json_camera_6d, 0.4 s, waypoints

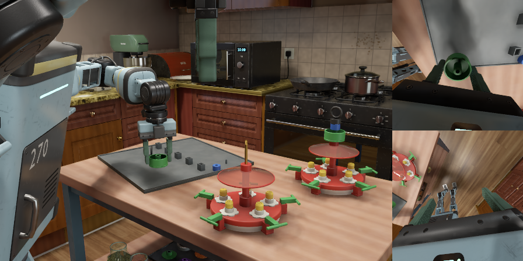R 12 -86 525, 2 97 25, 2 25 -97, 110. L -118 88 1209, 2 97 25, 96 -9 25, 58. Base. Camera 473, -2 -97 -25
{"right": {"position": [0.012, -0.086, 0.525], "rotation": [1.000, -0.024, 0.018, 0.023, 0.252, -0.967], "gripper": 0.110}, "left": {"position": [-0.118, 0.088, 1.209], "rotation": [-0.267, -0.240, 0.933, 0.963, -0.085, 0.254], "gripper": 0.058}, "base": [0.000, 0.000, 0.000]}

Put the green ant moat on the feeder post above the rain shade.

{"right": {"position": [0.013, -0.086, 0.525], "rotation": [1.000, -0.023, 0.018, 0.023, 0.253, -0.967], "gripper": 0.110}, "left": {"position": [-0.020, 0.040, 1.099], "rotation": [-0.268, -0.240, 0.933, 0.963, -0.086, 0.254], "gripper": 0.054}, "base": [0.000, 0.000, 0.000]}
